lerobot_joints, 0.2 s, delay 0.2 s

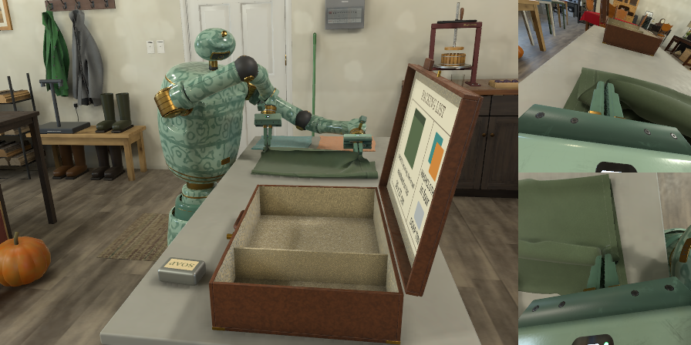R joints 131 -21 -108 100 142 -102 27, 337 67 81, 18 -37 -91, -90 -44 0, 4. L joints 64 29 -40 61 -78 61 -92, 709 142 67, 42 -88 -22, -90 -43 0, 4. Torso joints 207. Base. Camera 1344 -1439 546, -55 78 -31, 83 56 -4
{"right_j1.pos": 130.8, "right_j2.pos": -20.6, "right_j3.pos": -107.6, "right_j4.pos": 100.2, "right_j5.pos": 142.4, "right_j6.pos": -102.4, "right_j7.pos": 27.1, "right_grip.pos": 3, "left_j1.pos": 63.8, "left_j2.pos": 29.1, "left_j3.pos": -40.0, "left_j4.pos": 61.0, "left_j5.pos": -78.5, "left_j6.pos": 60.9, "left_j7.pos": -91.8, "left_grip.pos": 4, "t1.pos": 207.3, "forward.pos": 0.0, "left.pos": 0.0, "turn_left.pos": 0.0}

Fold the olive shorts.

{"right_j1.pos": 120.9, "right_j2.pos": -23.1, "right_j3.pos": -106.3, "right_j4.pos": 96.4, "right_j5.pos": 137.0, "right_j6.pos": -105.6, "right_j7.pos": 31.5, "right_grip.pos": 1, "left_j1.pos": 65.7, "left_j2.pos": 32.4, "left_j3.pos": -45.3, "left_j4.pos": 62.3, "left_j5.pos": -83.9, "left_j6.pos": 61.3, "left_j7.pos": -86.1, "left_grip.pos": 2, "t1.pos": 207.0, "forward.pos": -0.1, "left.pos": 0.1, "turn_left.pos": 0.0}
